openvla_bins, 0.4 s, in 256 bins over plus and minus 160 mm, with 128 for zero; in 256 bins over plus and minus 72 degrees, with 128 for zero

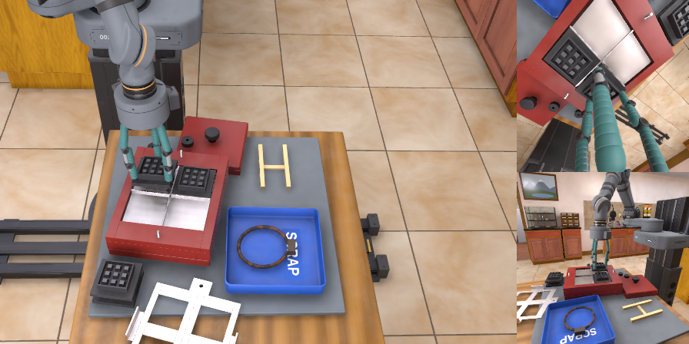R -223 -10 1266, 1 74 68, -11 67 -73, 69. Base. Camera 1895, 5 -68 -73

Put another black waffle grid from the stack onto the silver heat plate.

127 130 131 128 128 128 118 128 128 128
